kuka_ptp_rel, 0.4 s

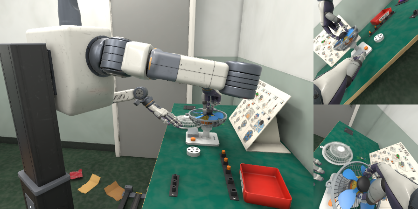R joints 71 61 -81 109 52 -58 48, 571 -257 1030, -1 1 -100, 99 14 -1, 54, tips 15 12 124, 24 81 125, 6 81 126, -10 40 66, -21 39 59. L joints 33 20 -54 99 48 -60 -15, 475 -44 907, 3 -8 -100, -37 93 -9, 29, tips 56 -104 74, 26 -141 100, 4 -153 102, -18 -145 97, -40 -122 85. Torso joints 811. Base. Camera -334 -716 1356, 72 63 -29, 65 -76 -1

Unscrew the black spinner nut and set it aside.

R: PTP_REL {A1 0.38, A2 -12.44, A3 0.77, A4 -3.59, A5 -7.30, A6 -33.30, A7 42.04}
R: GRIP(45.3)
R: SET_thumb({thumb_x -0.1, thumb_y 7.7, thumb_z 0.0})
R: SET_index({index_x 0.0, index_y -7.6, index_z 0.0})
R: SET_middle({middle_x -0.2, middle_y -6.3, middle_z -0.1})
L: PTP_REL {A1 0.01, A2 -0.03, A3 -0.02, A4 0.10, A5 -0.10, A6 -0.09, A7 0.12}
L: GRIP(28.9)
